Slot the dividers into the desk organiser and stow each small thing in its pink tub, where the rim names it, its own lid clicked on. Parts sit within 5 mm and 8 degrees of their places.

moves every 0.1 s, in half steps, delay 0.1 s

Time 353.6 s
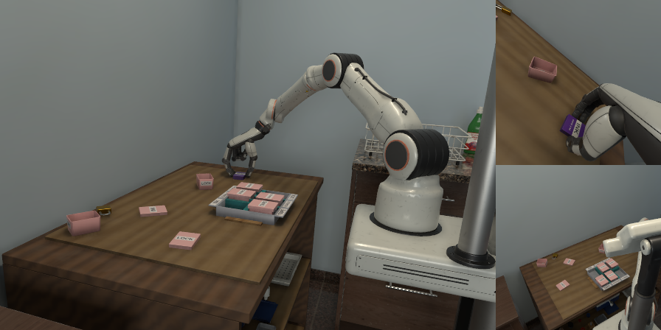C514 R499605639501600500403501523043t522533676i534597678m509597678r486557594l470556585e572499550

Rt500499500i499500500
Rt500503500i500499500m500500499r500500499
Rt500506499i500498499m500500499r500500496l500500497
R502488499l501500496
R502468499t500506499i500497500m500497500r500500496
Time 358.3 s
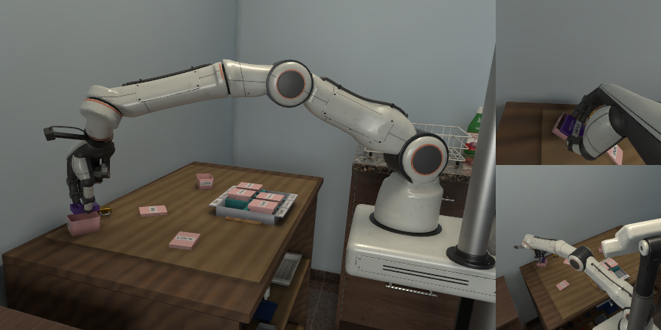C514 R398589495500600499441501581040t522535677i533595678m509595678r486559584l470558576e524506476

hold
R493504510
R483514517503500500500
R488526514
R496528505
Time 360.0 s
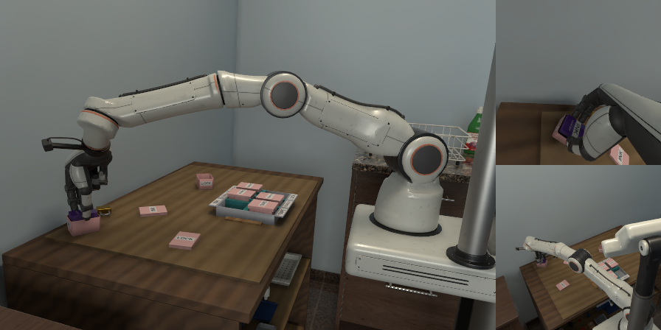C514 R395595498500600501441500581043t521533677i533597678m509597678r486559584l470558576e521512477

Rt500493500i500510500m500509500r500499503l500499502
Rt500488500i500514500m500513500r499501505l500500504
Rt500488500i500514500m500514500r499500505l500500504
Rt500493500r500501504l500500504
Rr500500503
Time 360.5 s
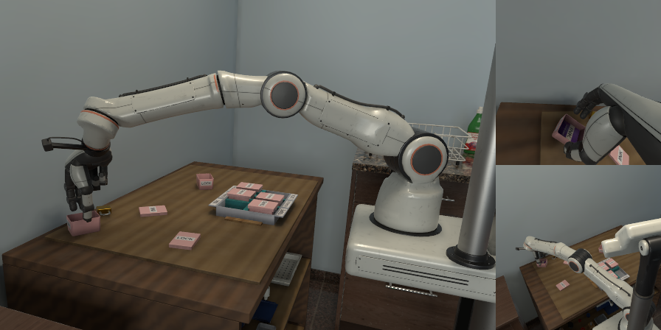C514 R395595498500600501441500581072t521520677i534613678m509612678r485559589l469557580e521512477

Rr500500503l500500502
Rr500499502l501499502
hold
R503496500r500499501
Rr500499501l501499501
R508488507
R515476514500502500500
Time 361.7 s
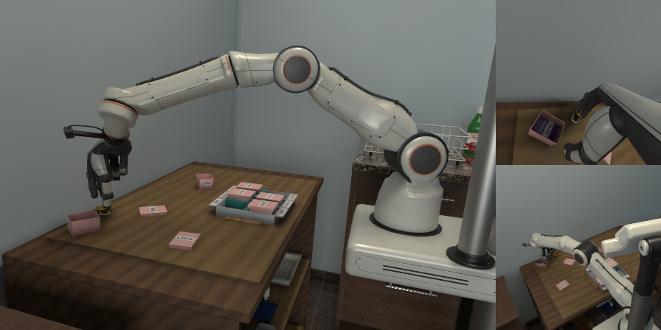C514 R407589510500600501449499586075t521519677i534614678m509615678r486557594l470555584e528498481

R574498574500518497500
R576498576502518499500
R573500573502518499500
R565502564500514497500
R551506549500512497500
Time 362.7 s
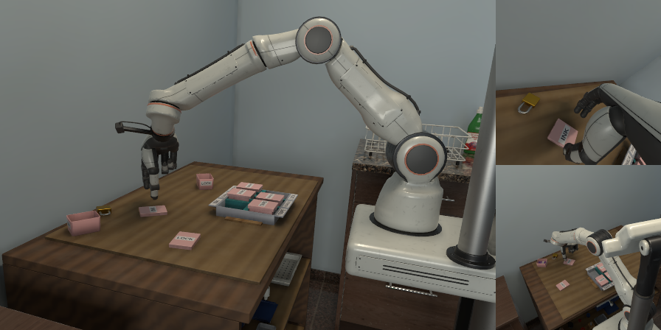C514 R433591535500600500468500595075t521519677i533614678m509615678r486557594l470555584e541482490

R502506499
R504522495
R504538495
R503548498
R503546500
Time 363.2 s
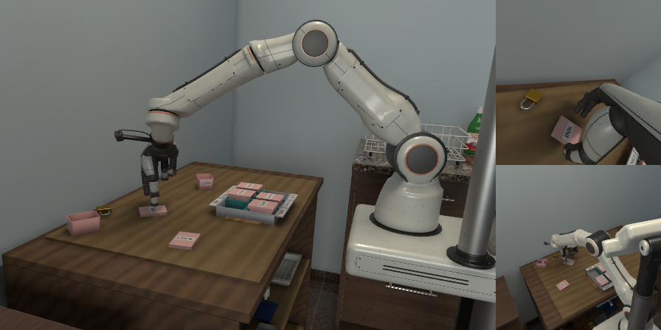C514 R433597534501600501468500595075t521519677i533614678m509615678r486557594l470555584e540484490

R503538500
R501524502
R503514500
R503506500
R503502500
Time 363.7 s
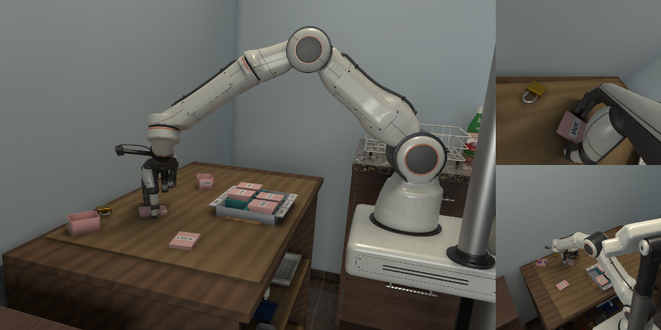C514 R433605534501600501468500595075t521519677i533614678m509615678r486557594l470555584e537487491

hold
Ri500500499
hold
Rt500505500i500495500m500495500
hold
Ri500495500m500495500
Rt500505500i500495500m500495500
Ri500495500m500495500
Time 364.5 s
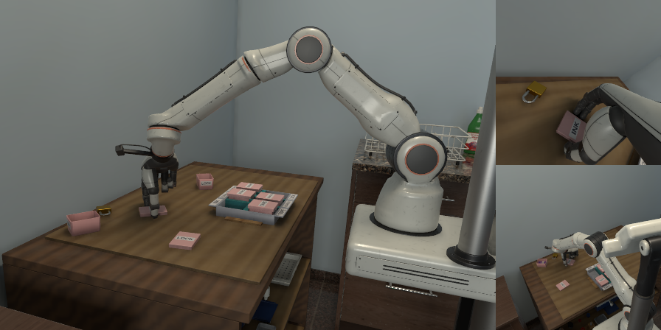C514 R433605534501600501468500595067t521521677i533610678m509610678r486557594l470555584e537487491

Rt500504500i500496500m500495500
Rt500505500i500495500m500495500
Rt500505500i500495500m500495500
Rt500506500i500495500m500495500
Rt500501500i500495500m500499500
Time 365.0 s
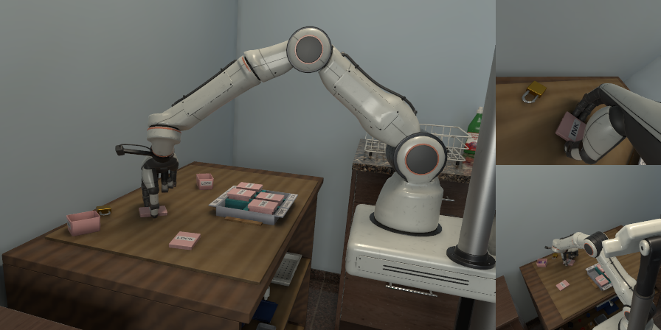C514 R433605534501600500468500595058t521524677i533604678m509603678r486557594l470555584e537487491

Rt500504499i500499499m500499499
Rt500505499m500498499r500500497l500501497
R503492500t500507499i500499499m500497499r500500496
R503474500r500500496l501500496
R500446497r500500496l500501497
R495424494501498502500
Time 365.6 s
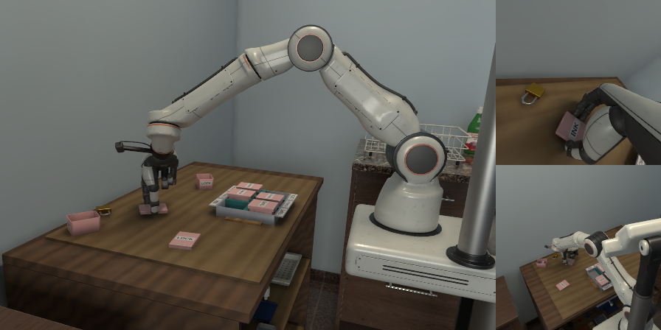C514 R433603534501600500468500595056t521525677i534602677m509602678r486557590l470556581e537487490

R481428477501494502500t501505500r500501497l500501498
R456450450502490503500
R439476433504486505500
R433490425504484505500
R432498424502482506500
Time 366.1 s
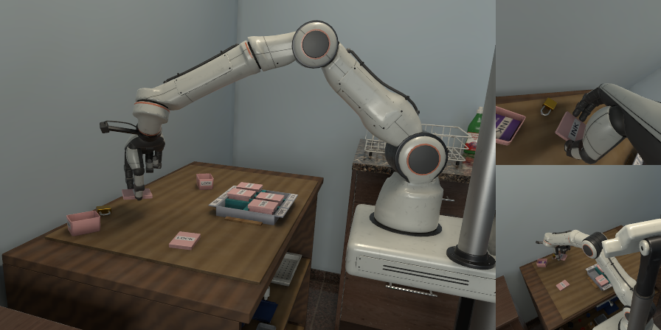C514 R422588523498600503460496592056t522525677i534602677m509602678r486558586l470557578e539485486

R432498428503482508500
R434498430502484509500
R435498429502484509500
R441498437502486509500
R453498450500488507500
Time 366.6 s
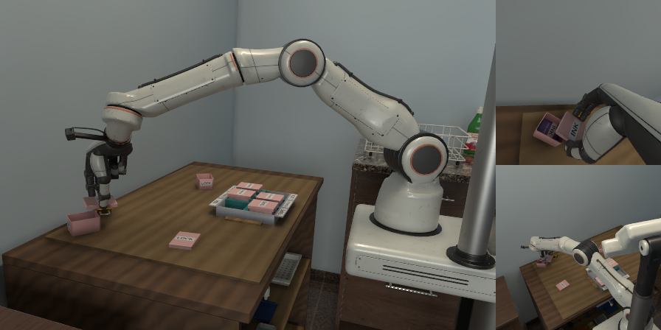C514 R404588504493600505448492585056t522525677i534602677m509602678r486558586l470557578e530495478

R471498467499492506500
R488498487
R500498500500498503500
hold
hold
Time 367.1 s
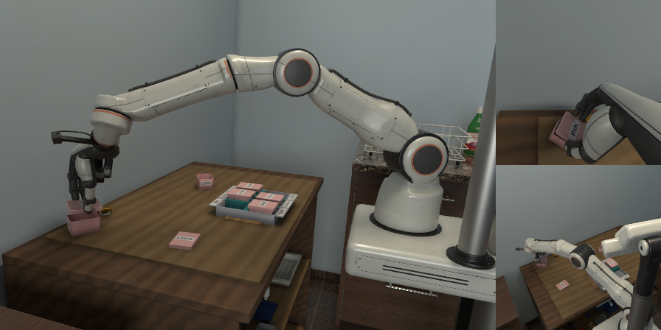C514 R397588497489599505443490581056t522525677i534602677m509602678r486558586l470557578e527500475

R499514506499498498500
R496526508498496497500
R498528507
R498518504500500500500
R495510504
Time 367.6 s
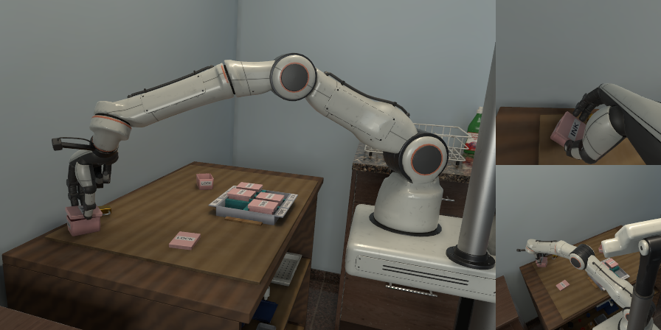C514 R396593498491600504441491580056t522525677i534602677m509602678r486558586l470557578e526503476

R490502503499500498500t499505499i500498500
R491500504497500492500
R495506504495500484500
R497508502497500485500
R500506500496498491500
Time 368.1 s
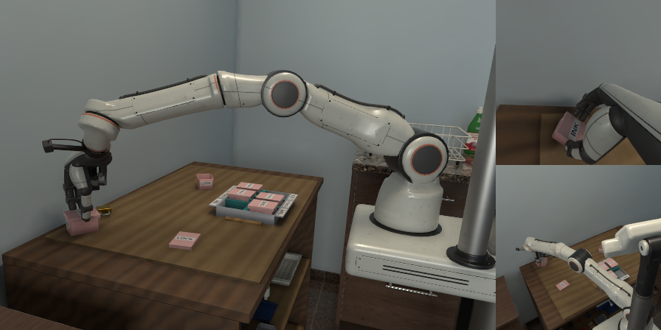C514 R394595498498600502441497581056t521525677i534602678m509602678r486558586l470557578e521512477

R503502500
hold
hold
R504500499t501504500m500498500
R506498498500502503500t500501500i500499500m500499500
R506498498t500499500i500501500m500501500
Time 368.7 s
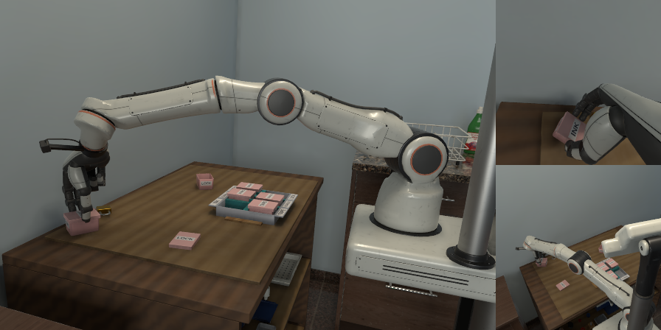C514 R394596498502600500440501580056t521525677i534602678m509602678r486558586l470557578e520516477

Rt500499500i500502500m500501500
Rt500498500i500502500m500502500
R503500500t500497500i500503500m500503500
Rt500496500i500503500m500504500
R503500500t500499500i500504500m500505500r500500502l500499502
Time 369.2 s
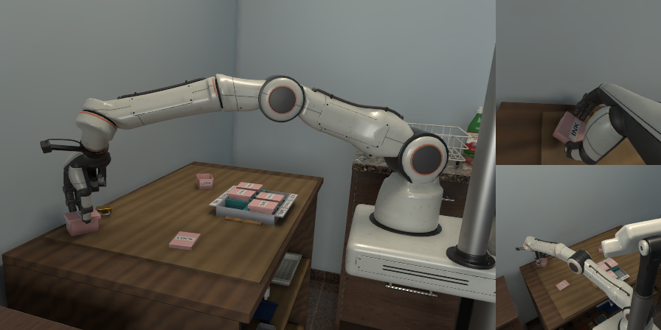C514 R394596498501600500441500581061t521522677i534604678m509604678r486558586l470557578e520515477

Rt500502500i500503500r500500503
Rt501503500r500499506l500500502
Ri500501500r500500503l500500502
Rr500500503l501500502
Rt500503500i500498500m500497500r500500502l501499504
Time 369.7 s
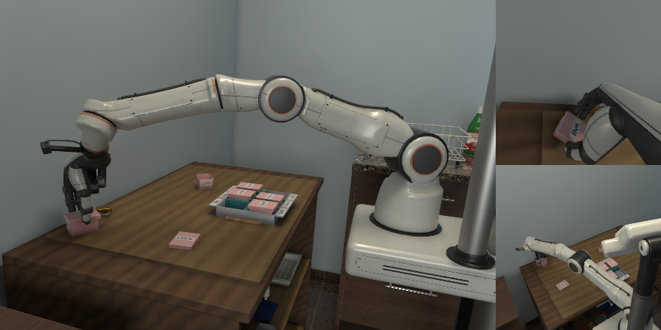C514 R394597498501600500441500581065t521523677i534609678m509609678r486557591l469556581e520515477

Rt500505500i500495500m500495500
Rt500505500m500495500
Rt500505500i500496500m500495500
Rt500506499i499498500m500497499
Rt501522496i499491499m499490497r500500497l500501497
Rt503537490i498483496m499483494r500500496l501500496
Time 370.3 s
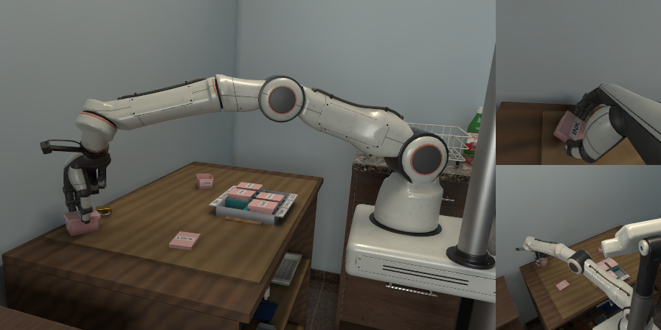C514 R394597498501600500441500581057t521527677i534605678m509604678r486557593l470555584e520515477

Rt503540488i498480495m499481493r500500496l501501496
Rt504541488i498478495m499479493r500500496l501501496
R503506500r500500496
R503516500r500500496l501501497
R504522502i498479495r499501496l500501497
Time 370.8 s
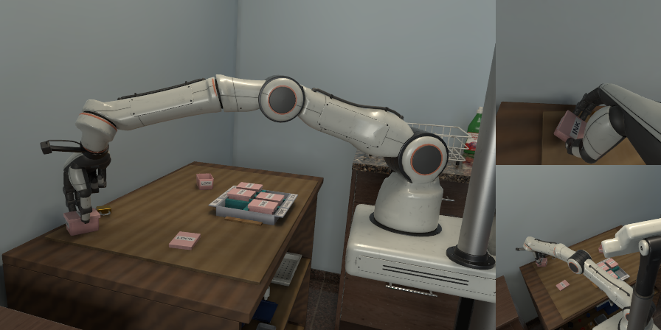C514 R394597498501600500441500581053t521529676i534604678m509604678r486557588l470557579e520515477

R504528502
Rt504541488r499501496l500501497
hold
R506514501i498480496r500501497l500501497
R506504501
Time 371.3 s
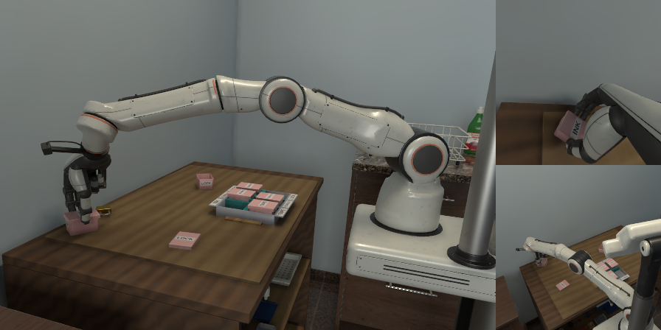C514 R394597498500600500441500581053t521529676i534603677m509603677r486558582l469558575e520515477

R506502501r500502498
hold
hold
Rt503538489i498481496m500481494r499502499
R503500500t503536490i498482496m500482495
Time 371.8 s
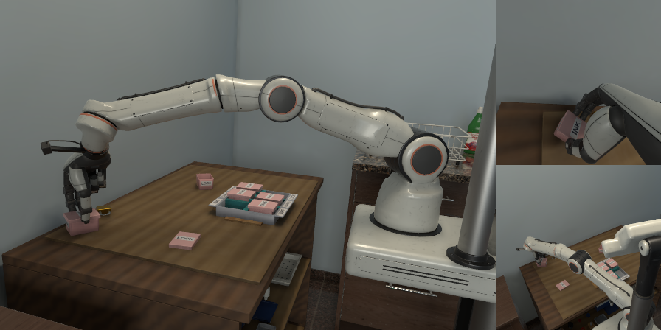C514 R394597498500600500441500581053t521529676i534603678m509603677r486560580l469559572e520515477

R503488500t503535491i498483496
R506472501t503534491m499483495
R504460502t503533492
R503460500i498484497
R503476500t503532492
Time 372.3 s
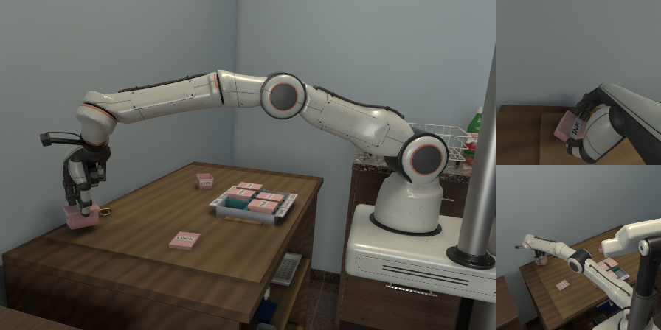C514 R394592498501600500441500581053t521529676i534603678m509604678r485561579l469559572e521513477

hold
Ri499484497m499484495
hold
hold
R507482502
R512464503500502500500
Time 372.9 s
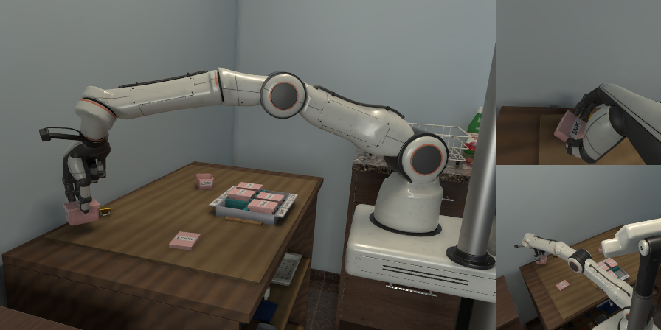C514 R394590497501600500441500581053t521529676i534604678m508604678r485561579l469559572e521513477

R536456508501510502500
R565464514500518500500
R589476517500524500500
R601488520502528499500
R604496520500528497500
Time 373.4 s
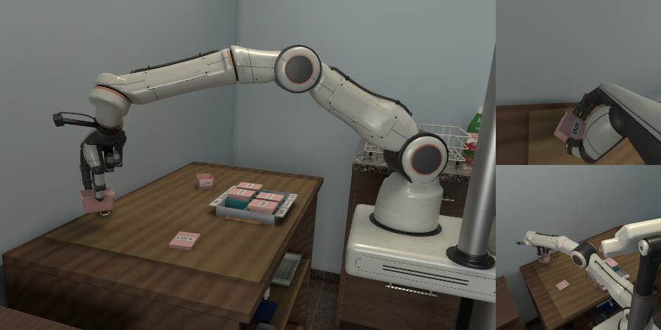C514 R404582499500600500449500586053t521529676i534604678m508604678r485561579l469559572e530496477

R605500522500528497500
R605500522500530497500
R605498522502532496500
R605498522501530494500t502531493
R607500521499530496500
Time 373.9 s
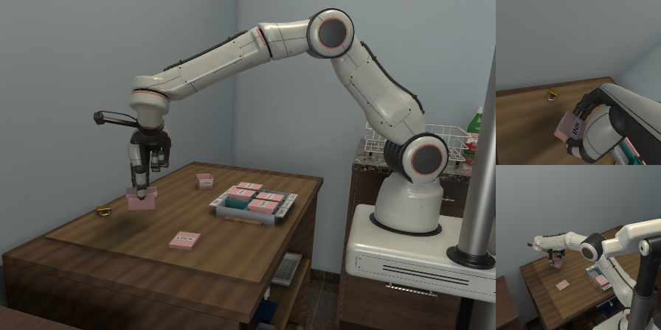C514 R432581505498600500474499597053t521529676i534604678m508604678r485561579l469559572e545478478

R608500522500530497500
R608500522502530496500
R605500522501530494500
R604500520499532496500
R605500522499532496500
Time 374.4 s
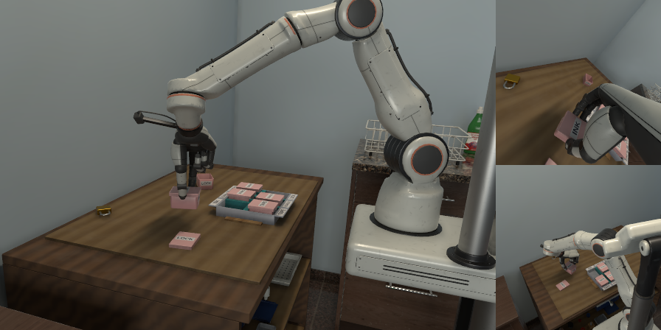C514 R463581511499600501504499600054t521529677i534603678m508603678r485561579l469559572e559468479

R601500520500528497500
R587502518500524497500
R571504515499520496500
R542504509499514496500
R515502504
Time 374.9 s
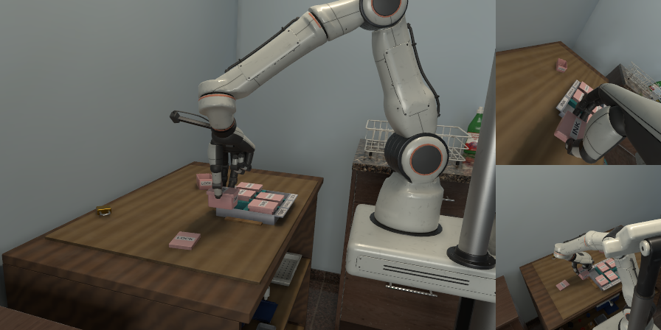C514 R488582515499600501529500596054t521529677i534603678m508603678r485561579l469559572e572462481

hold
hold
R503498500502500499500
hold
hold
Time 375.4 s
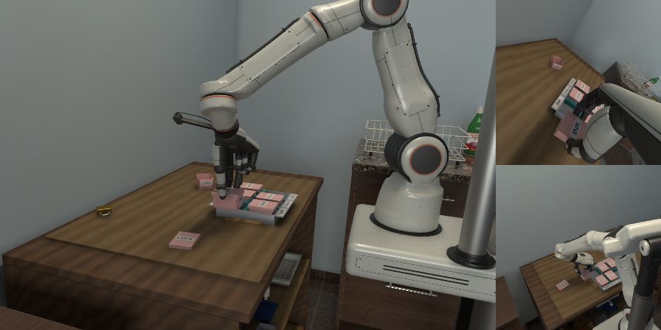C514 R490582516501600501531499595054t521529677i534603678m508603678r485561579l469559572e572462481

hold
R499512498
R494526495
R496540495
R499546498
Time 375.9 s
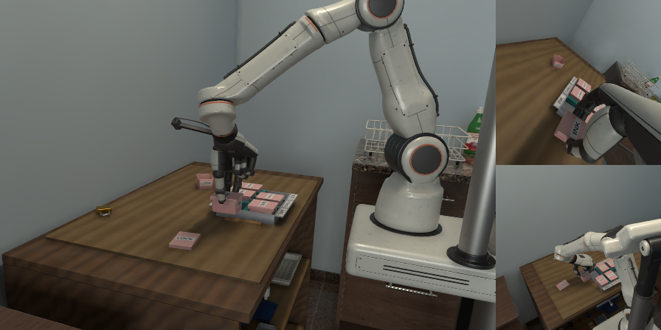C514 R489586515501600501531498595054t521529677i534603678m508603678r485561579l469559572e569463481

R503544500
R503536500
R505522504
R505508506
R504500509
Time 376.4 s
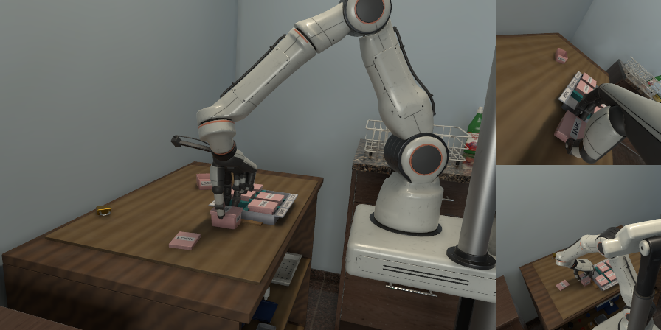C514 R489596515501600501531498595054t521529677i534603678m508603678r485561579l469559572e563466481

R504498509
R505498511
R505498511
R504498509
hold
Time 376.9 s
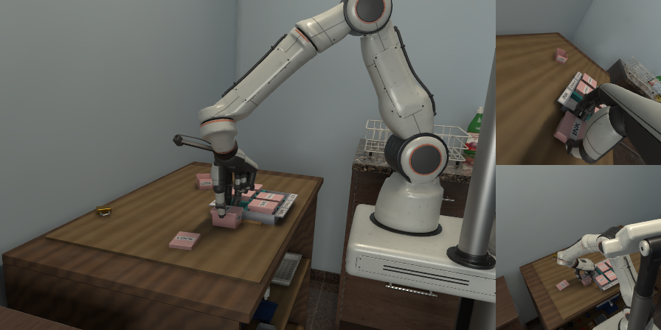C514 R490596517501600500531499595054t521527677i534602678m508602678r485561579l469559572e564466481

hold
R503498500t502527494i499490497m500489496
R500496493t502523495i499492498m500491497
R497496485t501520497i499493499m500492498
R496498481t501517497i499493499m500492498
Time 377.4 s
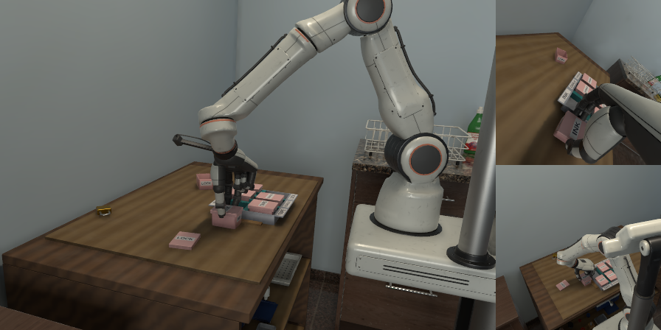C514 R489596516501600501531499595054t521528677i534603678m509603678r485561579l469559572e564466481

R496500481t501515498i499493499m500492498
R497498482t501514498i500494499
R500488490498500501500t501513498m500493498
R502476499t500512498
R501466502i499495499
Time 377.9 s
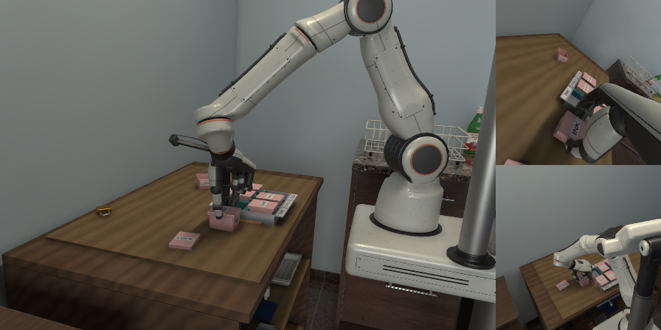C514 R488594512501600501531499595055t521527677i534604678m509603678r485561579l469559572e563466480

R501464502
R503476500t501512498m500494498
hold
Rt501511498
hold
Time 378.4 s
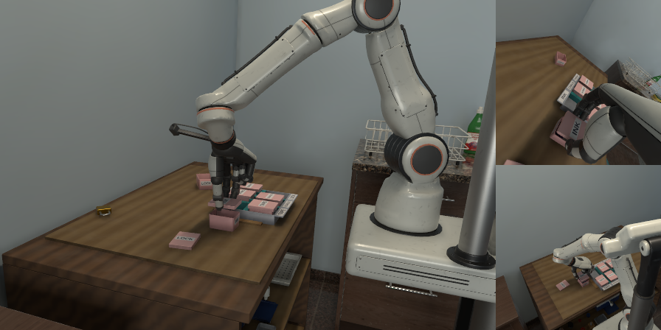C514 R488589512501600501531499595055t521527677i533604678m509603678r485561579l469559572e567464480

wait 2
R500498500504500495500
R496498498507500490500t500510499i500496500
R492502496509500488500m500495499
R493502498509498488500t500509499
R499500498506498491500i500497499
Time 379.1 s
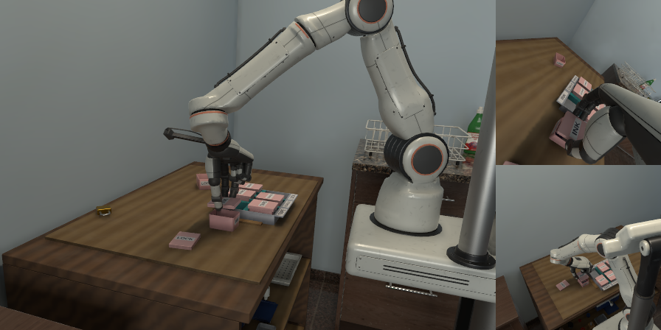C514 R488589512506600504531494595055t521527677i534604678m509603678r485561579l469559572e562466479

Rt501509499
hold
hold
R502514503501502502500
R504526505502502503500
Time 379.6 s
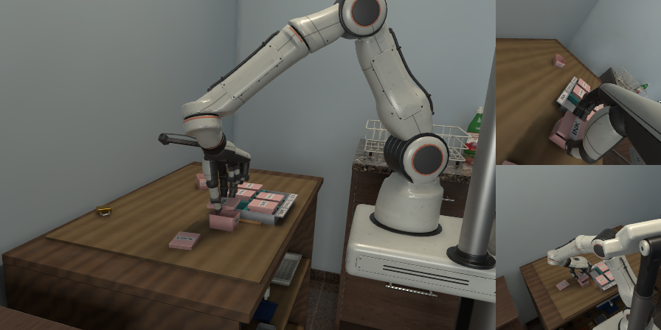C514 R487589511511599508530489595056t521527677i534604678m509603678r485561579l469559572e560468478

R504526502
R504518502500500503500
R508510504
R515502507500500503500
R513502508494500509500
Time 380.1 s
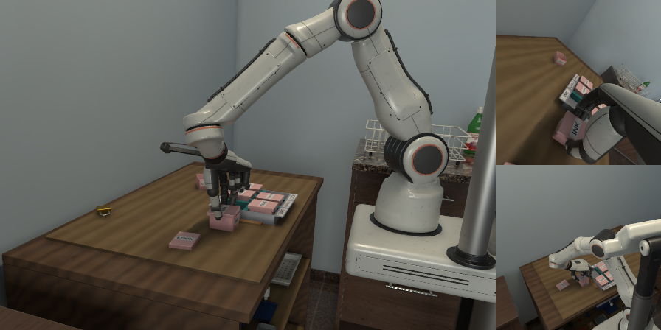C514 R488595512509599509531489595056t521527677i534604678m509603678r485561579l469559572e557469478

R509506506489500515500
R505506504489500513500
R503506500494500509500
hold
hold
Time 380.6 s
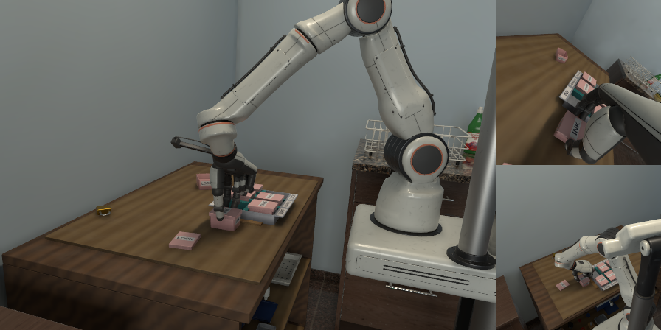C514 R489597513499600502531498595055t521527677i534604678m509604678r485561579l469559572e563466480

hold
Rt501512498i499495499m499493498r500500501l501500501
Rt502525495i499489498m499487496r500499503l501499502
R503510500t504539490i498482496m499481493r500499502
R503518500t504542489i498480496m499479493
R503522500r500501498l500501499
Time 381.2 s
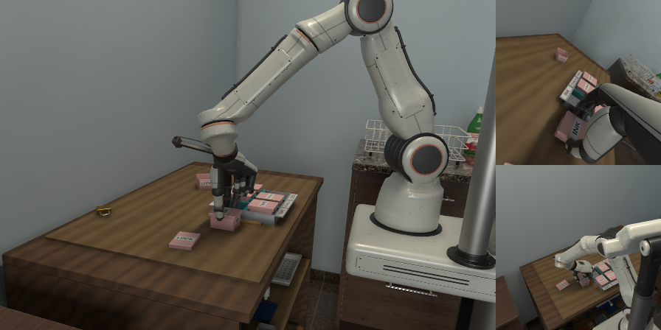C514 R489597513498600502531499595054t521528676i534603678m509603677r486560582l469558574e563466480

R503526500t504542488m500481495
R503526500
R503524500l501500499
R503512500
R503502500
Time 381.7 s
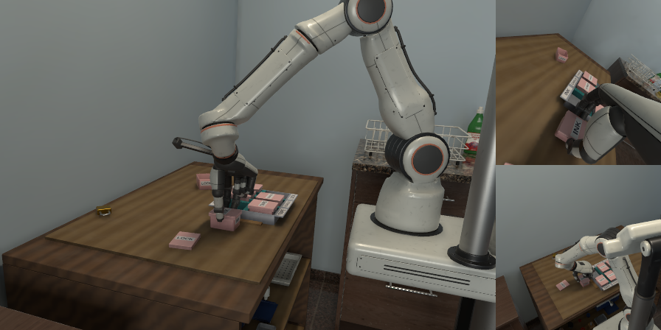C514 R489598513498600502532499595053t521529676i534603678m509603677r486561580l469559573e563466480

R503502500
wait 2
R503502500t503535491i498483496m499483495r500501499
R503498500t502528493i498486497m499486496
R503486500t502524495i499488498m499488497
R501468502t502522496i499490498m499489497
